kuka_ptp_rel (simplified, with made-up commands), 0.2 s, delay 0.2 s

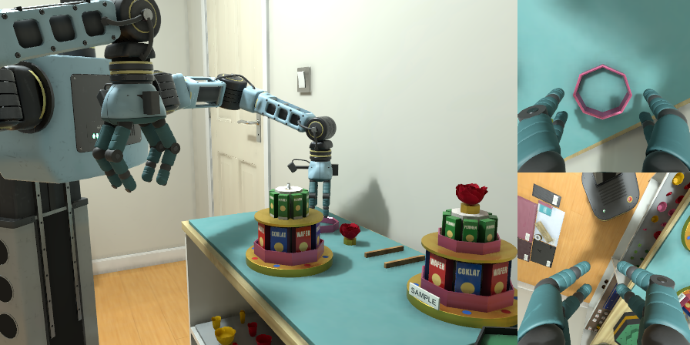R joints 99 65 -76 135 108 -103 3, 326 -201 277, 0 0 -100, 36 93 0, 35, tips 19 -26 131, 19 25 131, -19 26 131, -19 -26 131. L joints 106 79 -126 92 -88 70 112, 432 473 72, -1 0 -100, -19 98 0, 107, tips 18 62 131, 19 -62 131, -19 -62 131, -19 62 131. Torso joints 664. Base. Camera 724 -736 398, -36 92 -18, 93 36 -2

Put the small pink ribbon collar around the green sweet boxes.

R: GRIP(34.8)
L: PTP_REL {A1 -0.03, A2 -0.05, A3 0.01, A4 0.05, A5 -0.01, A6 -0.01, A7 0.10}
L: GRIP(107.0)
